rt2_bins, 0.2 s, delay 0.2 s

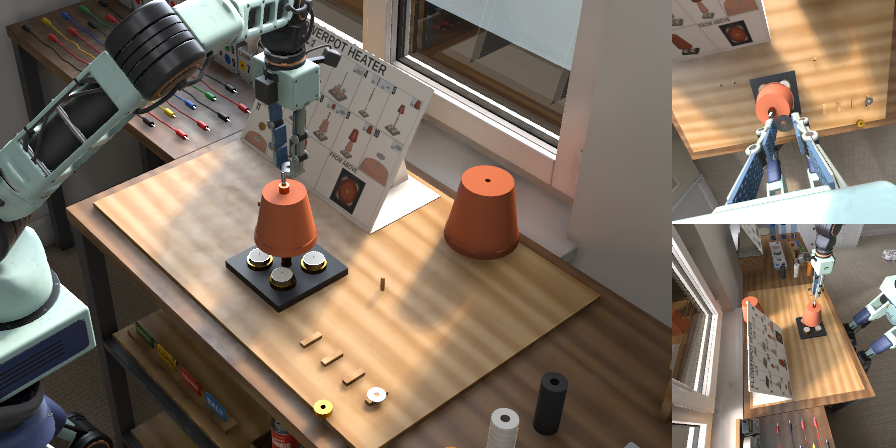R 520 -61 277, 0 -1 -100, 0 -100 1, 29. Base. Camera -378 -1082 1217, 55 56 -62, 71 -70 0

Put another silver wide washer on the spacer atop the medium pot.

0 129 130 119 128 128 128 220 128 128 128
